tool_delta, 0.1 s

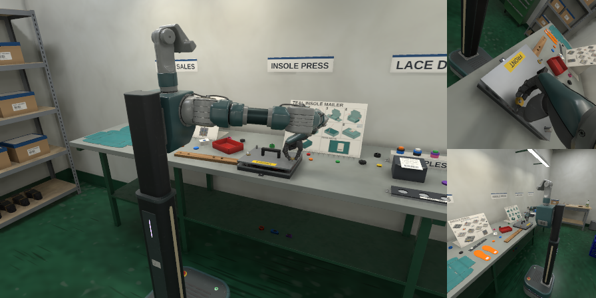R 317 535 1251, 0 100 0, -95 0 32, 15, tips 14 33 124, 23 62 125, 6 64 125, -10 42 56, -22 42 51. Base. Camera 603, -2 35 93, 100 4 0

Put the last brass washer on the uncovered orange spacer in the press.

R500499500500500500485t501515495i499492497m500491496r500501499l501499501 B500500500
